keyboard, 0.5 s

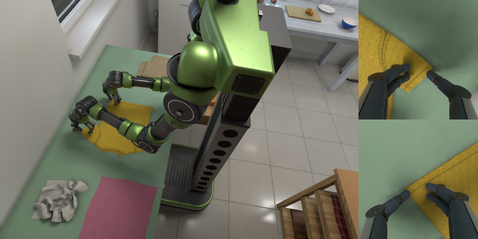R -307 1026 836, 0 100 0, 79 0 -62, 32, tips 0 -25 145, 12 24 147, -12 24 147. L -420 1024 617, 1 100 0, -100 1 7, 32, tips 0 25 145, 12 -24 147, -12 -24 147. Base. Camera 1190, 8 82 57, 100 -9 0

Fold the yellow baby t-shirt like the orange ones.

R> f4 middle 0 1 0 L> f4
